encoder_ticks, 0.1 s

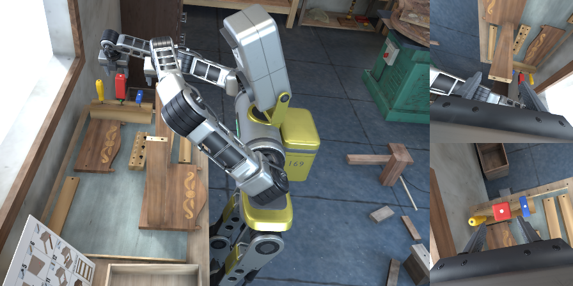R joints 80 41 -59 43 -135 100 -94, 562 -513 264, -2 -36 -93, -100 5 0, 65. L joints 131 -1 -99 81 -41 59 -14, 347 -185 456, -1 -49 -87, 100 0 0, 82. Torso joints 466. Base. Camera 282 883 1166, -9 -74 -67, -99 2 11
2963,2519,1381,2537,510,3191,981,65,3541,2036,920,2975,1585,2722,1889,82,466,0,0,2048

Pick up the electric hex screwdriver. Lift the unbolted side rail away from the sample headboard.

2961,2520,1381,2540,512,3190,982,65,3541,2036,920,2975,1585,2722,1889,82,466,0,0,2048
